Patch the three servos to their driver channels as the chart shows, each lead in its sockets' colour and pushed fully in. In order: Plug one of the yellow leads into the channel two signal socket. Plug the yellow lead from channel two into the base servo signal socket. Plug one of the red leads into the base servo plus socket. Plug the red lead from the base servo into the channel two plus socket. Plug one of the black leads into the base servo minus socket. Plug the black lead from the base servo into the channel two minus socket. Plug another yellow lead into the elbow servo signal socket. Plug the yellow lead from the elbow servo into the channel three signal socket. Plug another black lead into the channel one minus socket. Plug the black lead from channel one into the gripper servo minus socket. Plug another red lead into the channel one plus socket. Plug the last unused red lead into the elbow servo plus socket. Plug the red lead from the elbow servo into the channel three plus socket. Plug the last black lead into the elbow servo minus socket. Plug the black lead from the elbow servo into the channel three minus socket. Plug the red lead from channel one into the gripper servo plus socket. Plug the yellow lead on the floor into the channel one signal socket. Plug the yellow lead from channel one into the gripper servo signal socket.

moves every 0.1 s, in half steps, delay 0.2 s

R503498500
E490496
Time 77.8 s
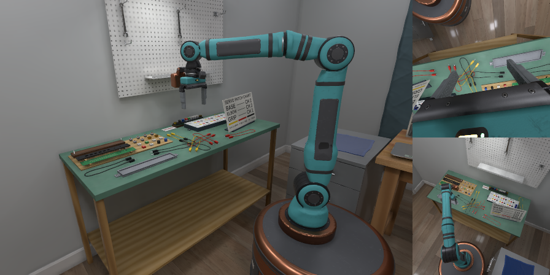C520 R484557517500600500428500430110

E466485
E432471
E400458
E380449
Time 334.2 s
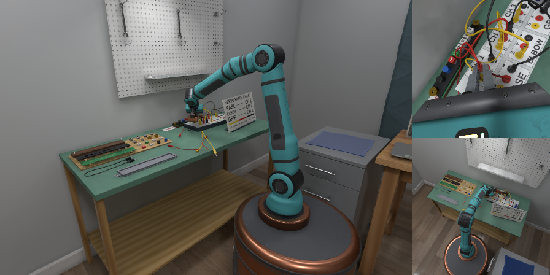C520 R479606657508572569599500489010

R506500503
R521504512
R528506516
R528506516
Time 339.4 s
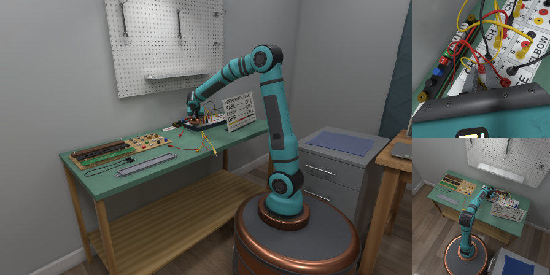C520 R482612659507573567599500489019

R490434451510504519500
R485436441511510529500
R482444435511514537500
R476458430510518541500
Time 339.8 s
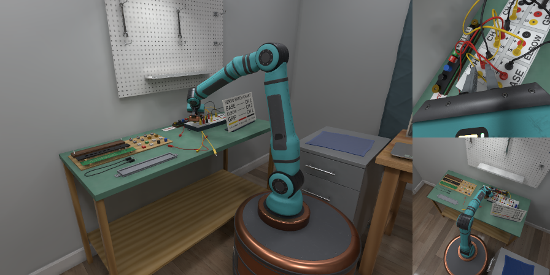C520 R481603653502571571599510488019

R475468427510518545500
R472478425507518545500
R472482426504518546500
R472486426503518546500
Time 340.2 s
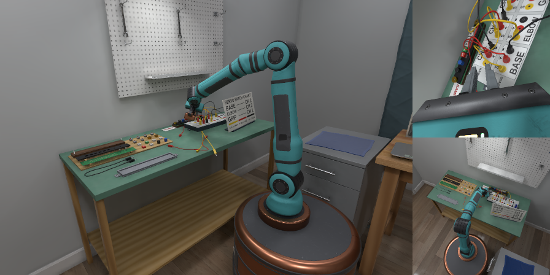C520 R476597641493566575592533479019

R474488426501518547500
R474490426500516548500
R476490428498514549500
R475492428496514548500
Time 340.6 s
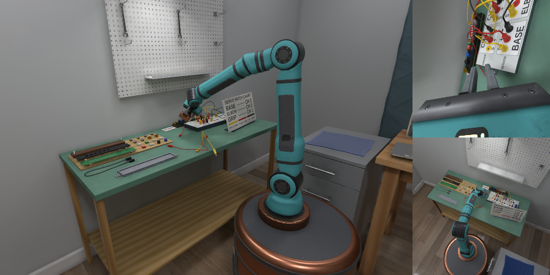C520 R472595630484562577578556471019

R475492430495514547500
R476492432493514547500
R476492431492512547500
R476492433491512547500
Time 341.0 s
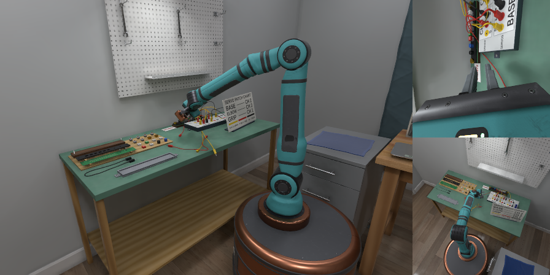C520 R468594618475558577558573464019

R477492431489512547500
R477492434487512547500
R476494433484510547500
R479494434484510546500
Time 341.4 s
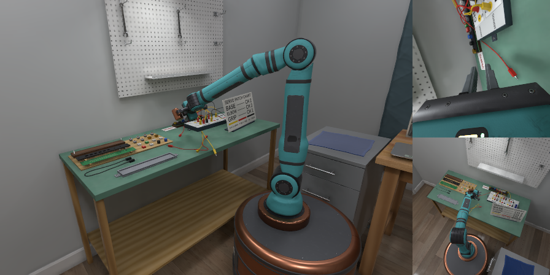C520 R464593608465555576535583456019

R478494434483510546500
R477496434481510546500
R477496434479508546500
R479496435478508545500
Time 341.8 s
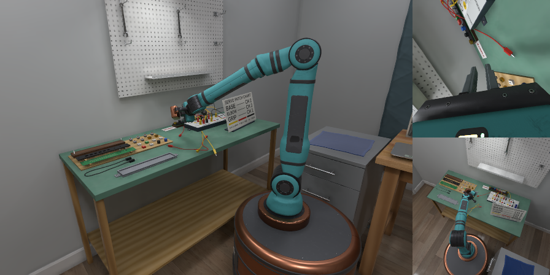C520 R460593597456552574510584447019

R480496433476508543500
R481498433474508541500
R481500434474508542500
R481502434472508541500
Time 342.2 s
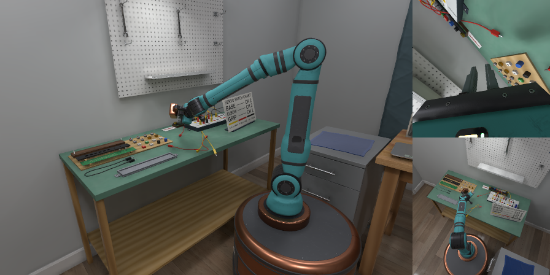C520 R456592587448549570488576437019

R480504433470506540500
R483508434469506539500
R484510433468506537500
R488516435465506535500
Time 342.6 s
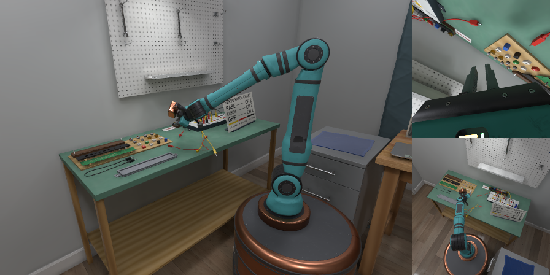C520 R453593576440547564469561427019

R488524435463508534500
R492532437462508531500
R493538440461510528500
R496548452459512526500
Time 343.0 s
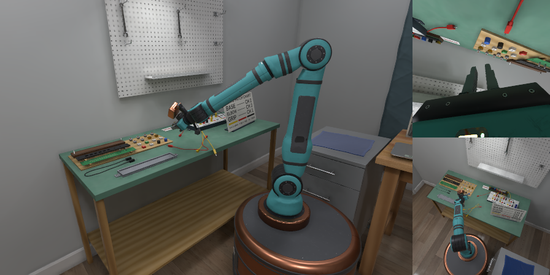C520 R451597566433547558456538419019

R498556464459514524500
R499558479460516520500
R500556488465516516500
R502554496472512509500
